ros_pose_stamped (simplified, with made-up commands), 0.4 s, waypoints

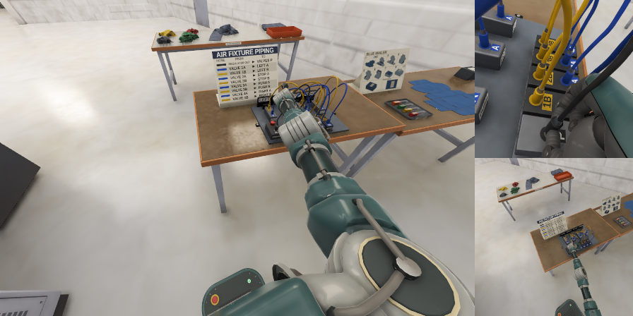R 658 -596 934, 29 -15 -95, -43 -90 1, 2, tips 16 34 107, 19 58 109, 6 45 63, -10 42 56, -20 38 54. Base. Head -23 50. Camera 125 -35 1484, 58 -24 -77, -39 -92 0
pose: {position: {x: 0.6577, y: -0.5961, z: 0.9341}, orientation: {x: 0.963, y: -0.216, z: 0.158, w: 0.043}}
gripper: {position: 0.0022}
thumb: {thumb_x: 0.0161, thumb_y: 0.0344, thumb_z: 0.1066}
index: {index_x: 0.0185, index_y: 0.0585, index_z: 0.1086}
middle: {middle_x: 0.0063, middle_y: 0.0448, middle_z: 0.0626}
ring: {ring_x: -0.0104, ring_y: 0.0424, ring_z: 0.0564}
little: {little_x: -0.0205, little_y: 0.0378, little_z: 0.0536}
base: {forward: 0.0000, left: 0.0000, turn_left: 0.000}
head: {pan: -0.398, tilt: 0.880}

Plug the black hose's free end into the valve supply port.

pose: {position: {x: 0.6442, y: -0.5911, z: 0.9410}, orientation: {x: 0.963, y: -0.216, z: 0.158, w: 0.043}}
gripper: {position: 0.0000}
thumb: {thumb_x: 0.0208, thumb_y: 0.0584, thumb_z: 0.0900}
index: {index_x: 0.0232, index_y: 0.0345, index_z: 0.0900}
middle: {middle_x: 0.0063, middle_y: 0.0449, middle_z: 0.0626}
ring: {ring_x: -0.0103, ring_y: 0.0424, ring_z: 0.0560}
little: {little_x: -0.0195, little_y: 0.0379, little_z: 0.0541}
base: {forward: 0.0000, left: -0.0002, turn_left: 0.000}
head: {pan: -0.397, tilt: 0.878}
